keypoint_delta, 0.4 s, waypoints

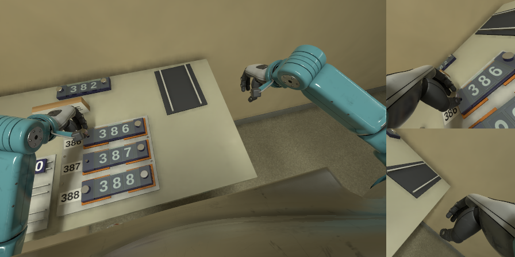R 181 459 379, 0 100 0, -26 1 97, 30, tips 15 24 124, 21 69 126, 4 69 125. L -344 487 254, -1 100 2, 26 2 -97, 15, tips 15 -31 124, 21 -61 125, 4 -61 125. Base. Camera 556, 0 88 47, 100 0 0

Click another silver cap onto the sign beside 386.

R500500500501500495499501504t500501500i500500500m500501500 L500506500497499514505499486t499494499i500501500m500504499 B500500500
